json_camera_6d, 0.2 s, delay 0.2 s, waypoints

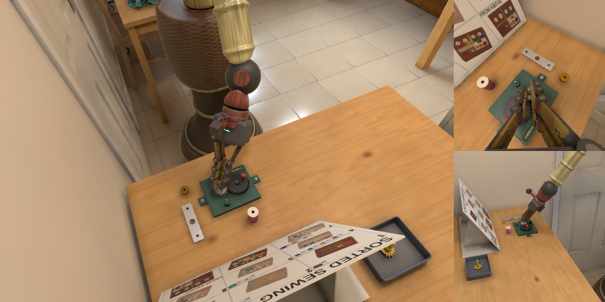R -17 81 763, -20 91 37, -87 -33 36, 5. Camera 714, -9 -60 -79
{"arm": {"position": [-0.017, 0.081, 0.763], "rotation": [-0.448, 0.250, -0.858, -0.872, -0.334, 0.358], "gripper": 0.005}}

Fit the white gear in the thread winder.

{"arm": {"position": [-0.017, 0.082, 0.764], "rotation": [-0.444, 0.255, -0.859, -0.876, -0.325, 0.356], "gripper": 0.019}}
